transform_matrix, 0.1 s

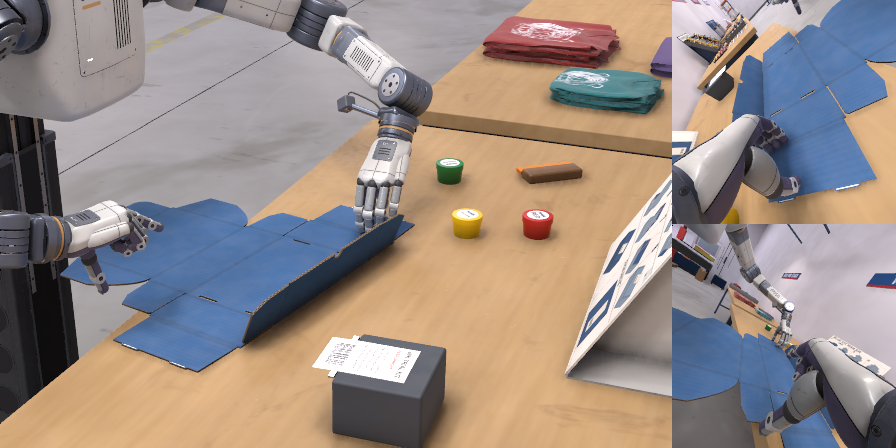R 299 -238 882, 18 56 -81, 39 71 58, 72, tips 15 -12 123, 15 105 124, 6 44 75, -10 40 67, -21 39 60. L 522 154 817, 1 -1 -100, -1 100 -1, 53, tips 15 -13 124, 21 -81 125, 4 -81 125, -12 -81 122, -28 -83 109. Base. Camera 1137 -1440 1571, -36 84 -41, 92 39 0
right matrix: -0.903 0.389 0.185 0.299 0.422 0.714 0.559 -0.238 0.085 0.582 -0.809 0.882; gripper: 0.072; thumb: 0.015 -0.012 0.123; index: 0.015 0.105 0.124; middle: 0.006 0.044 0.075; ring: -0.010 0.040 0.067; little: -0.021 0.039 0.060
left matrix: -1.000 -0.011 0.006 0.522 -0.011 1.000 -0.008 0.154 -0.006 -0.008 -1.000 0.817; gripper: 0.053; thumb: 0.015 -0.013 0.124; index: 0.021 -0.081 0.125; middle: 0.004 -0.081 0.125; ring: -0.012 -0.081 0.122; little: -0.028 -0.083 0.109
base: 0.000 0.000 0.000

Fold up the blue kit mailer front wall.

right matrix: -0.966 0.216 0.145 0.237 0.255 0.674 0.693 -0.263 0.052 0.707 -0.706 0.873; gripper: 0.071; middle: 0.006 0.044 0.074; little: -0.021 0.039 0.059
left matrix: -1.000 -0.003 -0.003 0.522 -0.003 1.000 -0.020 0.155 0.003 -0.020 -1.000 0.800; gripper: 0.038; thumb: 0.009 -0.020 0.124; index: 0.021 -0.080 0.126; middle: 0.004 -0.079 0.126
